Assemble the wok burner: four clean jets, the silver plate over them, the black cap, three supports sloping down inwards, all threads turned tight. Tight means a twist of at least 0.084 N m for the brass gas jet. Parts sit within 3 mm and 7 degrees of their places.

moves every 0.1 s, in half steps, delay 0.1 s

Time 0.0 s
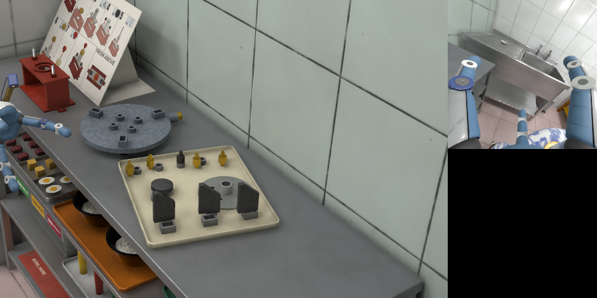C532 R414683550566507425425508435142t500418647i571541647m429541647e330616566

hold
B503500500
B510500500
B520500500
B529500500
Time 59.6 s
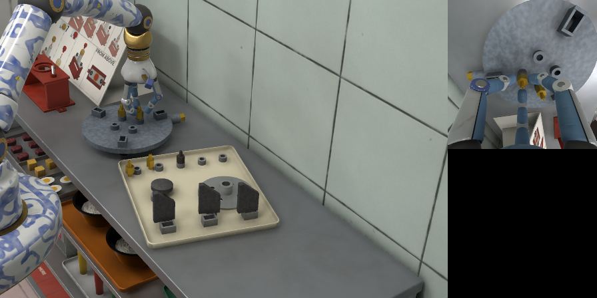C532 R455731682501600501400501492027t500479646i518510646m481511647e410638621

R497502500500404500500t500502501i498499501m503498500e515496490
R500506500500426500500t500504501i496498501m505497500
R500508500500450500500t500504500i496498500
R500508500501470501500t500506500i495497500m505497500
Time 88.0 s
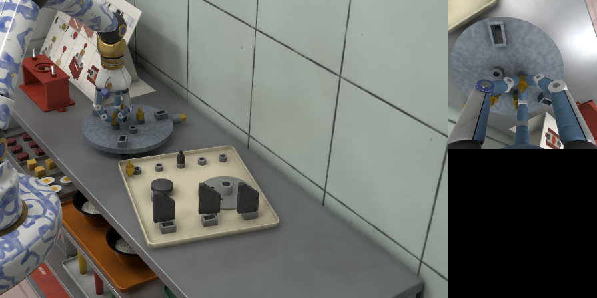C532 R439734674501600501431500572012t500486645i513507646m489507646e403629615

R501504499500610500500t500518490i475487483m525484482e468510516
R501504499500610500500
R501504499499610499500
R501504499497608500500
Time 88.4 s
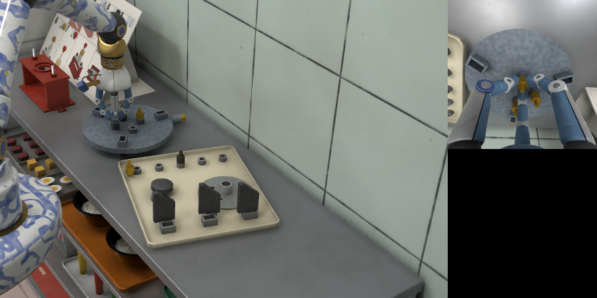C532 R439734674501600501503499600012t500486645i513507646m489507646e396630618

R501504499500610500500
R503504497500610500500e471514516
R503504497500610500500
R503504500500608500500
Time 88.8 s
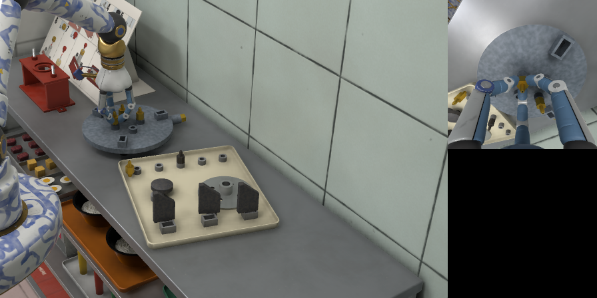C532 R439734674500600501573499568012t500485645i513507646m489507646e391633620

R503504500500608500500
R503504500500610500500e472522517
R503504500500610500500
R503504500499610499500
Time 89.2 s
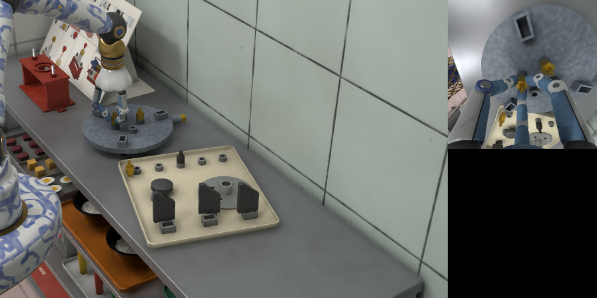C532 R439734674500600501600500497012t500485646i512506646m488506646e385636623

R503504500499610499500
R504504499500610500500e475526515
R506504500500608500500
R506502500500608500500
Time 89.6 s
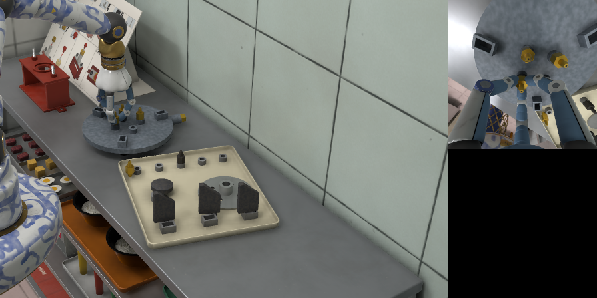C532 R439734674500600501575500434012t500485646i512506646m488506646e381640625

R504502501501610499500
R506504500500610497500e476528516
R506502500499608499500
R507502501500610500500t500520489i477487484m527487481
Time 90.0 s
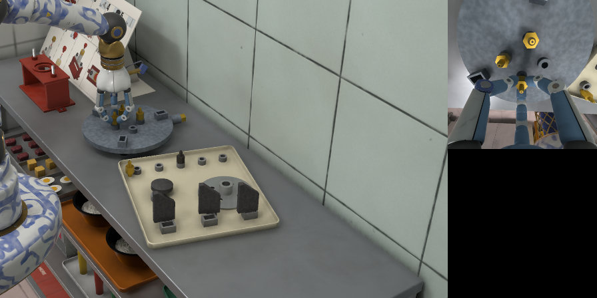C532 R438734674500600500506500400012t500485646i511507645m487505646e377645628

R507504501501610499500t500515492i482490489m521490487e483530512
R507502501500610497500t500505498i494496497m508496496
R507502501499602499500t500499500i501499500m500499500
R506502500500562500500t500498501i501499500m500499500
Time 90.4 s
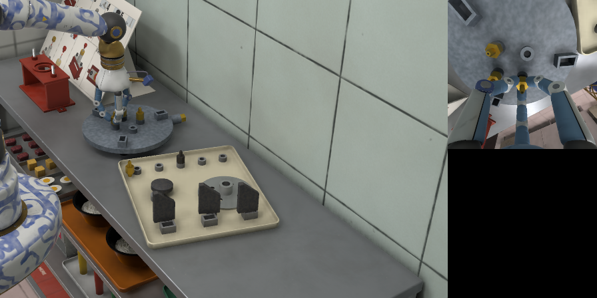C532 R438734674500600500433501425014t500485645i511509646m486507647e373650630

R506500500500516500500t500497500i502499499m500499499
R504494501500484500500t500496500i502500499m500499499
R503486500501464499500t500496500i503501500m499499499e500492497
R501486499501438499500t500499500i503501500
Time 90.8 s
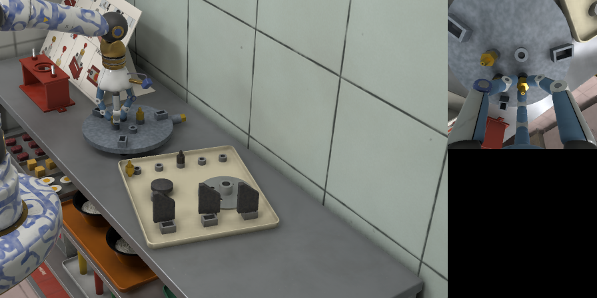C532 R439734674500600500427500431021t500482646i513509646m482509648e373651630

R500490500500414500500i502500500m501498498
R500496500500400500500m502499498
R500498500500394500500e514476488
R499498499500390500500m503500499
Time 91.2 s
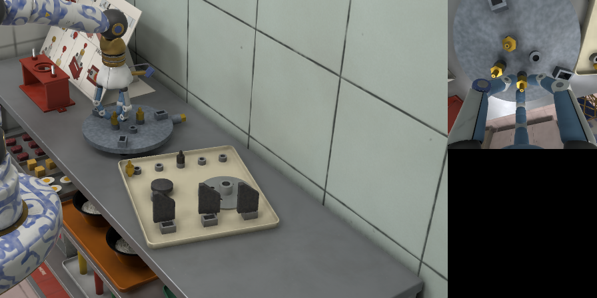C532 R439732674500600501482501402022t500481646i516509646m481507646e375646628

R500500500500388500500
R500500500500390500500t500499500i501501500m499502500
R500498500500390500500t500498501i502501501m498503501e517480488
R499498499500390500500
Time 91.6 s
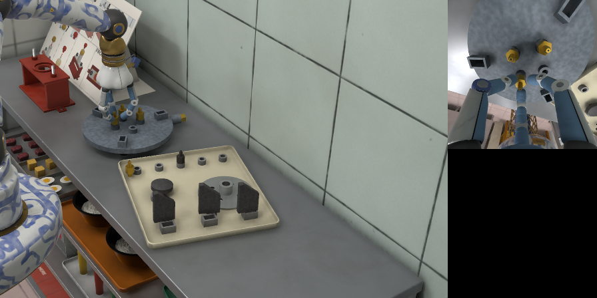C532 R439732674500600500567500425023t500481646i516510646m482509646e380640625

R500500500500390500500
R500500500500390500500t500499500
R500500500500390500500
R497500500500390500500i501501500m500501500e522482488
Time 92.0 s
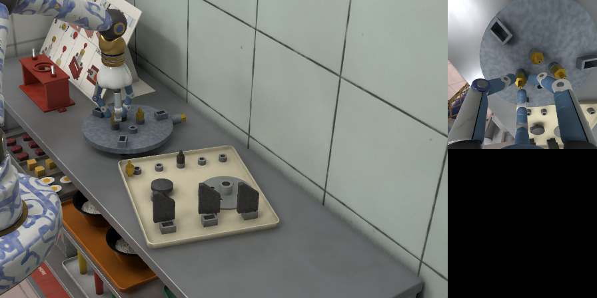C532 R439732674501600500600499497026t500479646i517510646m481510647e385635622

R499500499500392500500
R500500500499392501500
R500498500499390501500e525486488
R500498500501390501500
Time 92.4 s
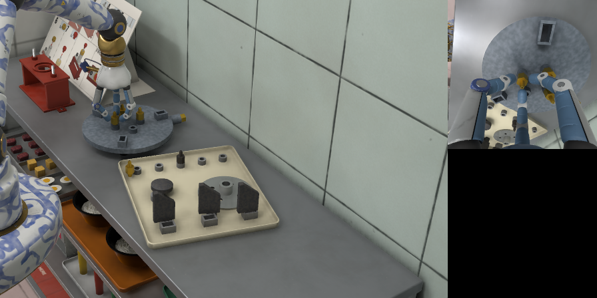C532 R439732674501600500572499570027t500479646i518511646m481511647e390632620

R499500499501390501500
R500500500500392500500
R500500500500392500500e522492488
R497498500500390500500
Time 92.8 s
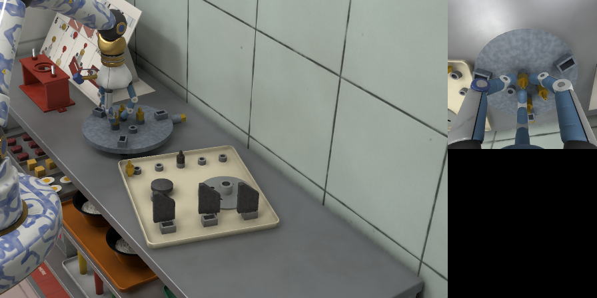C532 R439732674501600501510499599027t500479646i518511646m481511647e395630618

R499500499500390500500
R500500500500390500500
R500500500500390500500
R500498500499390501500e524496490
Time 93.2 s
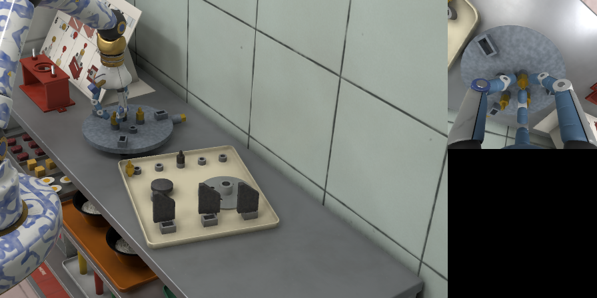C532 R439732674501600501428500569027t500479646i518511646m481511647e402628614

R500500500499390501500
R500500500501390501500
R499500499501390501500
R499500499501396501500e521498490
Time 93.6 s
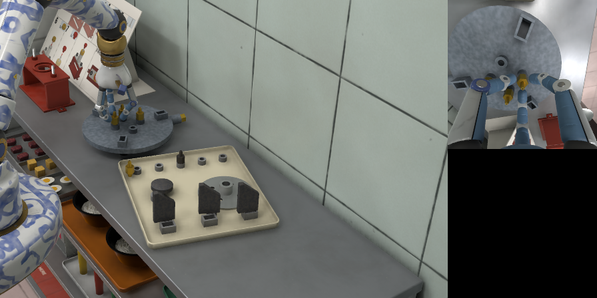C532 R439732674501600500400501496027t500479646i518511646m481511647e408627612

R499502501500404500500t500502500i498498500m502499500
R500504500500426500500t500504500i496497500m504498500
R500506500501448501500t500504500
R501508499501470501500t500504500i496498500m504497500
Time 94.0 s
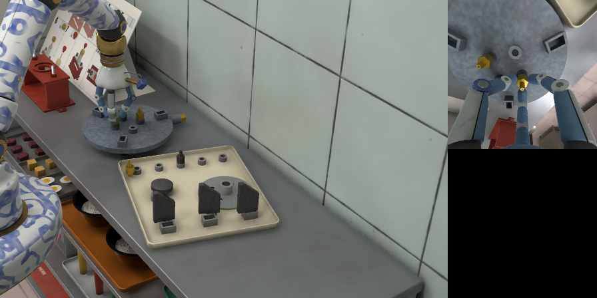C532 R439733674500600500418500443020t500482646i515509647m484509647e412628611

R500506500500484500500t500504500i496498500m504497500
Rt500499500i496498500m504497500
Rt500503499i496497498m505498498
Rt500511494i486492491m514492491
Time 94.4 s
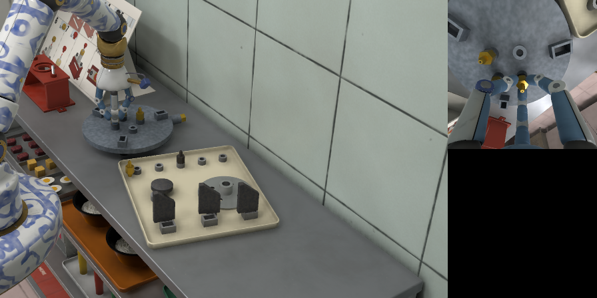C532 R439733674500600500422500437016t500483647i514508647m486507647e412628611

Rt500520490i477487484m522487484
Rt500516492i481490488m518490488
Rt500514493i482490489m517490489
R500500500500514500500
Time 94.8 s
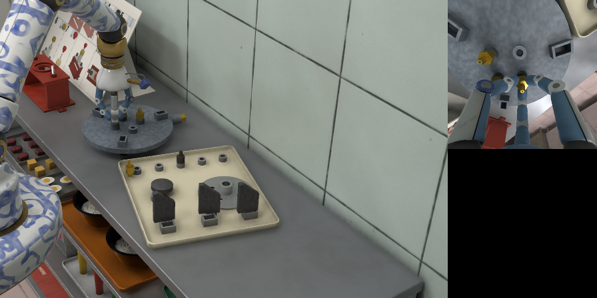C532 R439734674500600500422500437013t500485646i512507646m488507646e412628611

R500500500500542500500
R500500500500570500500
R501500499500594500500t500515492i481489487m518489488
R501500499499606499500t500517491i479488485m520488486
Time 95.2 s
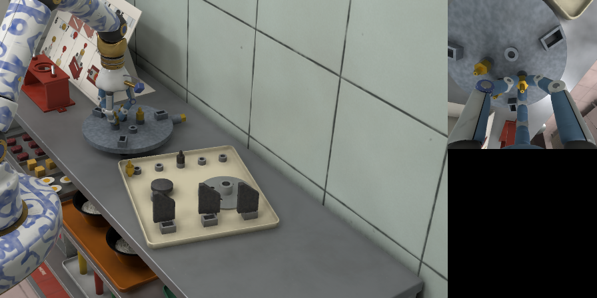C532 R439734674500600501405500470013t500485646i512507646m488507646e411628611

R501500499499610499500t500519490i477486483m523487484e466504515
R501500499499610499500t500519489i476485483m524486483
R501500499500610500500
R501500499500612500500
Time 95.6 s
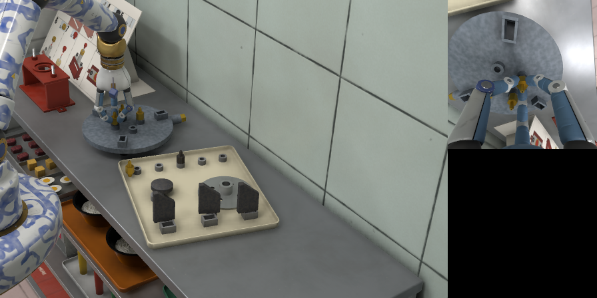C532 R439734674501600501417500556013t500486646i512507646m488507646e403629614

R501500499499610499500
R501500499499610499500e468508516
R501500499500610500500
R501500499500610500500
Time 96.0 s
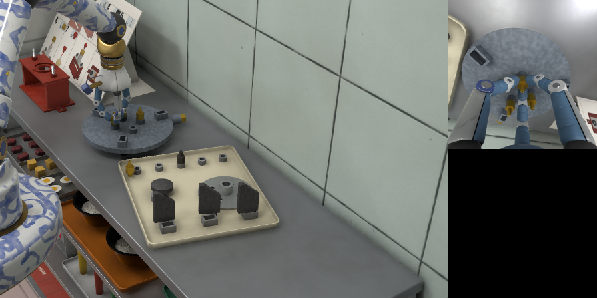C532 R439734674501600501474499596013t500486645i512507646m488507646e399630616

R503500500500610500500
R504500499500610500500e471516516
R504500499500610500500
R504500499499610499500
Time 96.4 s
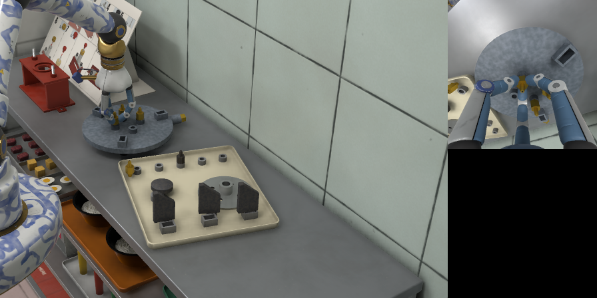C532 R439734674500600501560499580013t500486646i513507646m488507646e391633620

R504500499499610499500
R503500497500610500500
R504498499500610500500e472518515
R504498499500610500500
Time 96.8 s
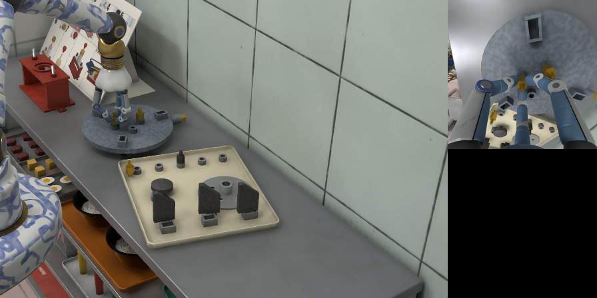C532 R439734674500600501598499522013t500485646i513506646m488507646e387635622

R504500499500610500500
R504498499500612500500
R504498499499612499500e472526515
R503498500499610499500
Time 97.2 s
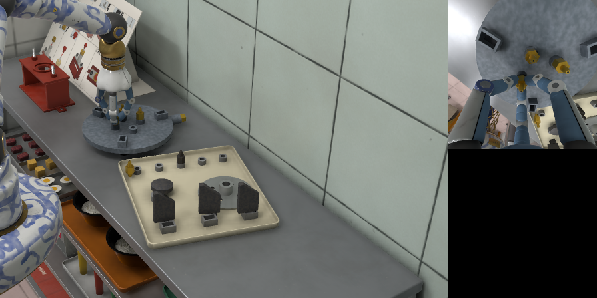C532 R439734674500600501583500444013t500484646i512506646m488506646e382639625

R503498500500610500500
R506498500501610499500
R506498500499610499500e479528513
R506498500499610499500
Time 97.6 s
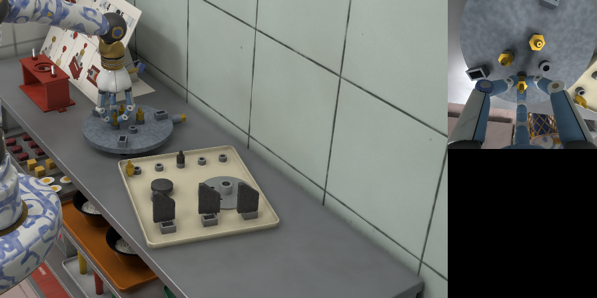C532 R438734674500600500508500400013t500485646i511507646m487506646e376646628

R506498500500610500500
R506498500501610499500t500510495i488492492m514493492e485526510
R506498500501610499500t500499500i500499500m500499500
R506498500500586500500t500498500i501499500m500499500
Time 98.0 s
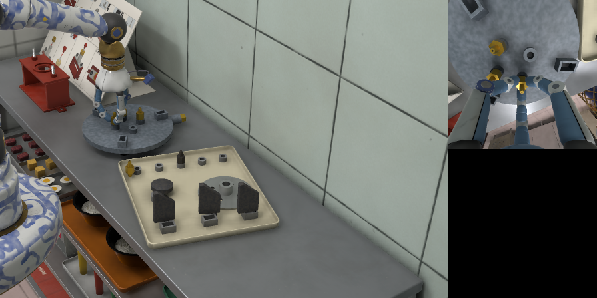C532 R438734674501600501433501425014t500485646i511509646m486507647e372651630

Rt500497500i501499499m499499499
R506496500499498499500t500497500i502499499m500499499
R503492500499474499500t500497500i502500499m499499498
R501492499500450500500i503500500e506490497
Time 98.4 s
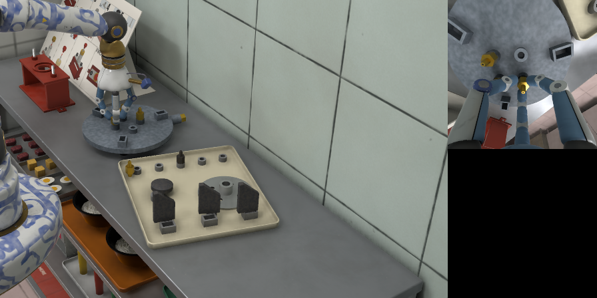C532 R439733674501600500427501432021t500482646i514509646m482509647e372651630

R500494500500424500500
R499496499500404500500i501500500
R500498497500394500500
R500498497500392500500e517478491
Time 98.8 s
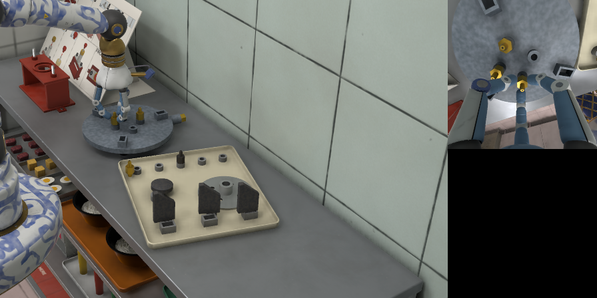C532 R439732674501600501483501402022t500481645i515509646m482508646e375646628

R500500500500390500500
R499500501499390499500t500499501i502501501m500501501
R500498500500390500500i502502501m499502501
R500498500500390500500t500498501i503502501
